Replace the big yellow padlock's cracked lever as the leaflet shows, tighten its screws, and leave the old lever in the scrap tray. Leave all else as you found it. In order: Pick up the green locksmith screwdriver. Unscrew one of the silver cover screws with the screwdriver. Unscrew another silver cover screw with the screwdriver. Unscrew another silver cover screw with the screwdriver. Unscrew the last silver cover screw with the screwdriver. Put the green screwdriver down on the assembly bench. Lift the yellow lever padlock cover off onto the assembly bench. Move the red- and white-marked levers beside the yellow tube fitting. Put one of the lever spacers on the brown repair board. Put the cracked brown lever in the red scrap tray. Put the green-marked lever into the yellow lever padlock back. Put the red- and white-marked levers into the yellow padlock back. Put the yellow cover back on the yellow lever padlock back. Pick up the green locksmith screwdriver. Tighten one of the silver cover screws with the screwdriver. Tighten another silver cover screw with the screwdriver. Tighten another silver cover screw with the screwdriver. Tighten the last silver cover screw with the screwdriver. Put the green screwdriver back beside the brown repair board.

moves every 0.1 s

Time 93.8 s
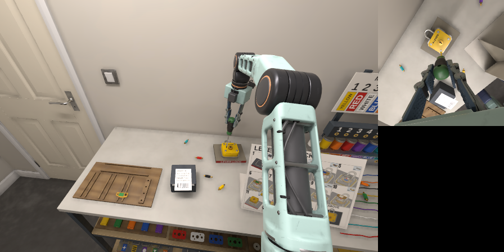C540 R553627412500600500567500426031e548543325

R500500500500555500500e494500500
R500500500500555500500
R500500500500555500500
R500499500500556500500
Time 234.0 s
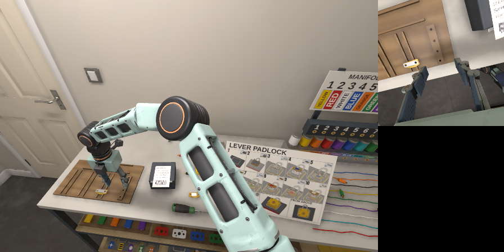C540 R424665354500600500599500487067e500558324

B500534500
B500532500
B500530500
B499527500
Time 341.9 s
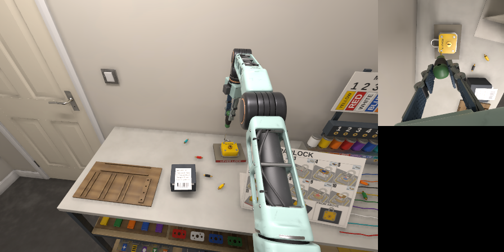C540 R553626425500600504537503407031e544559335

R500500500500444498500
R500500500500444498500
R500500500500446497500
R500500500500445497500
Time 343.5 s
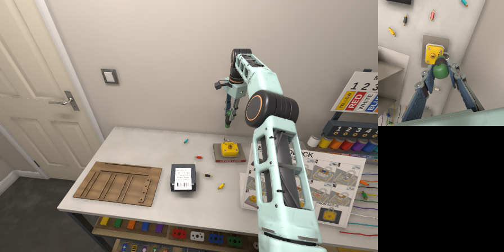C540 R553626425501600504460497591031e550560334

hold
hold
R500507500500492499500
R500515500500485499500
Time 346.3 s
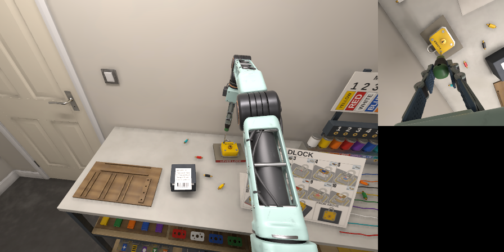C540 R553632425499600504456503410031e541560335

R500499500500526500500
R500497500500503499500
R500488500500495499500
R501480500500492499500
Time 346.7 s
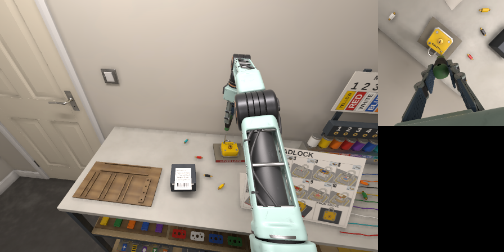C540 R553630424500600504439503420031e540559334

R500484500500475499500
R500495500500455498500
R500500500500446498500
R500500500500445498500
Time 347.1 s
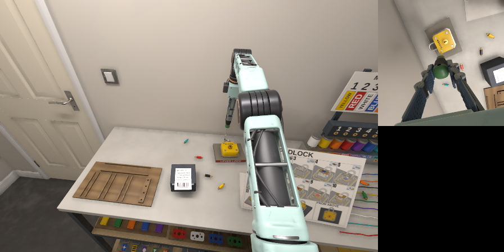C540 R553626425500600504493504400031e542559334

R500500500500446498500
R499500500500445498500
R500499500500445498500
R500499500500445498500
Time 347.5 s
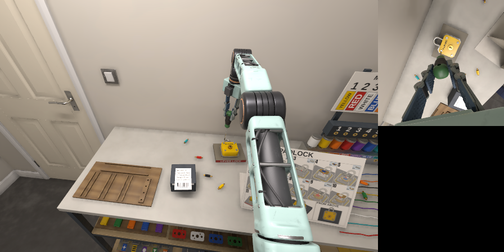C540 R553626425500600504568503427031e544559335

R500500500500445498500
R500500500500444497500
R500500500500445497500
R500500499500445498500
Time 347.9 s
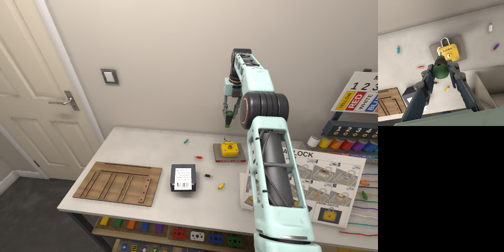C540 R553626425501600504600499502031e545560335

R500500499500445498500
R500499500500444498500
R500500500500445498500
R500500500501445497500
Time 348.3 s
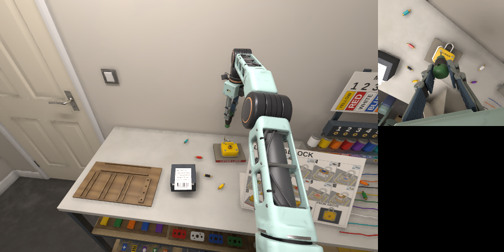C540 R553626425500600503565497576031e547560335

R500499500501445498500
R500499500500445498500
R500501501500445498500
R500500500500445497500
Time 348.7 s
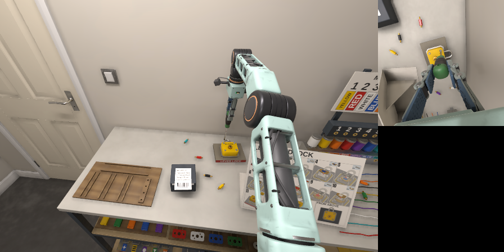C540 R553626425500600504489496599031e548560334

R500499499500444497500
R500499500500448498500
R500500500500469499500
R500500500501489500500
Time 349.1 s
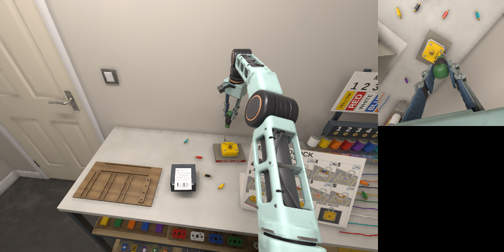C540 R553626425501600504428498569031e549560334

hold
hold
R499508501500492500500
R499516500500485499500
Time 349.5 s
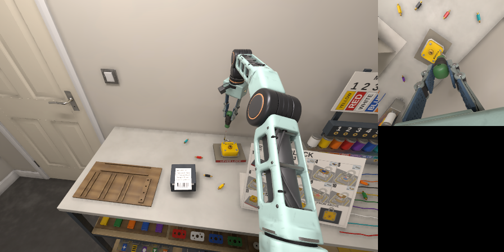C540 R553627425500600505423497564031e550559334

R500516499500489499500
R500510499500500500500
R500504499500522501500
R500502500499542502500e500503500
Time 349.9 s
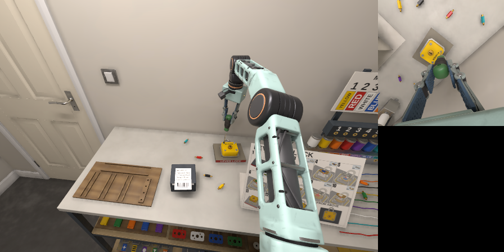C540 R553632425501600505421498561031e551558333

R500502500499551503500
R500502500499553503500
R499502500500554503500
R499502500500553502500
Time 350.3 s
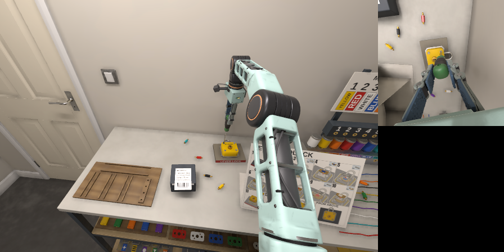C540 R553632425500600504496496600031e550559334

R499502500500552502500
R499502501499553503500
R500502501500553503500
R499502500500552502500
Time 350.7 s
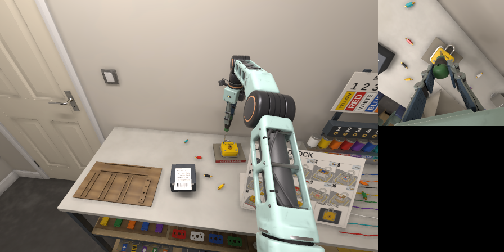C540 R553632424500600504569497572031e547559334

R499502500500552502500
R500502501500553502500
R500502501500553503500
R500501501500553502500
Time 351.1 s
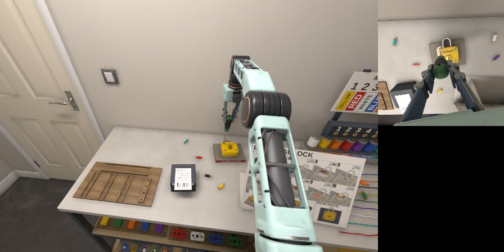C540 R553632424500600504599499511031e546559334

R499501501500552502500
R500501500500553502500
R500501500500553502500
R500501500500554502500
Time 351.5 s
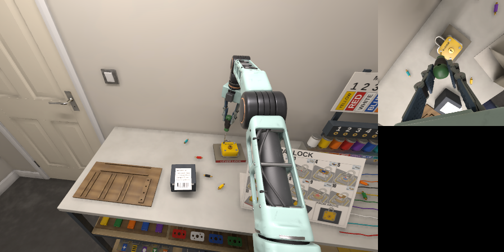C540 R553632424500600504571503430031e544559335

R500501501500554502500
R500501500500553502500
R500501500500553502500
R500501500500553502500
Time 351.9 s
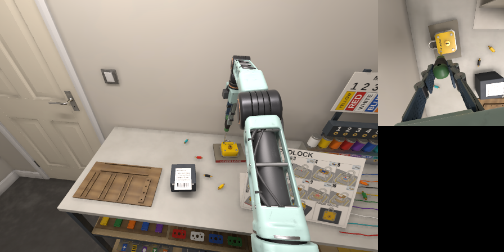C540 R553632424500600504498504400031e541558334

R500501501499553502500
R500501501499553502500
R500501500500553502500
R500501499500548502500
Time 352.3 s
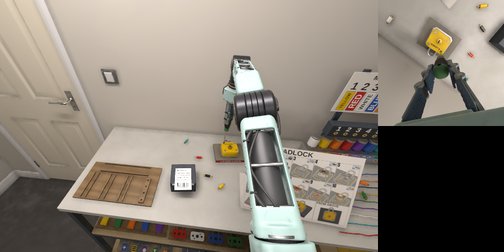C540 R553632425500600504427503432031e540559335

R500500500500526501500
R499497501499503500500
R499488500500495499500
R500481499500492500500
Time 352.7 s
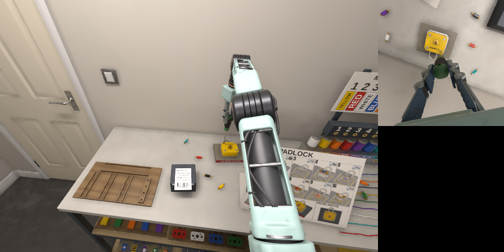C540 R553631424500600504415502448031e539559334

R500484500500475499500
R501495500500455498500
R501500500500446498500
R500500500500445498500
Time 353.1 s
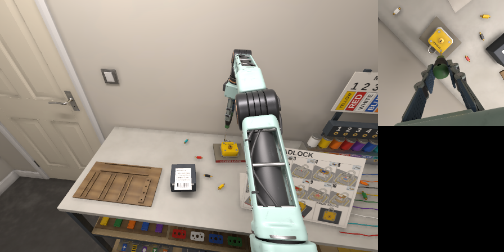C540 R553627424500600504457503410031e541559334

R499500500500446498500
R500500500500445498500
R501499500500445498500
R500499500500444498500
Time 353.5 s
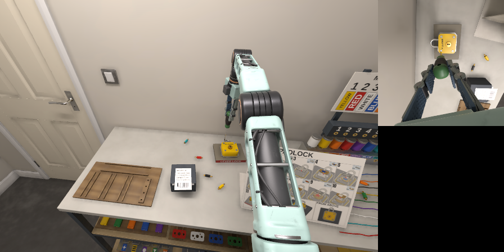C540 R553627425500600503537503407031e543560335

R499500500500444498500
R500500499501445497500
R501500499501445497500
R500499500500445498500
